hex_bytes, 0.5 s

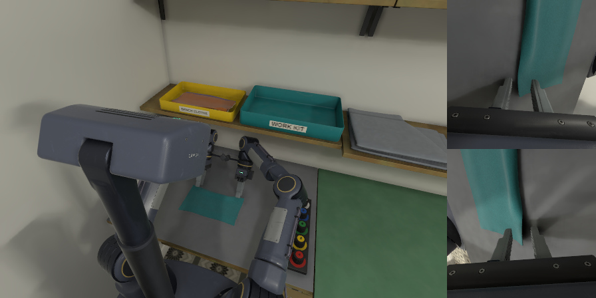R 77 793 682, -18 83 -52, 27 55 79, 30. L -102 793 743, -18 84 -52, -27 -55 -79, 30. Base. Camera 819, 1 62 78, 100 -1 0

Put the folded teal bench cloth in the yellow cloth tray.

8047C28226F07FA8029837FA8358259057F37FA969800800800
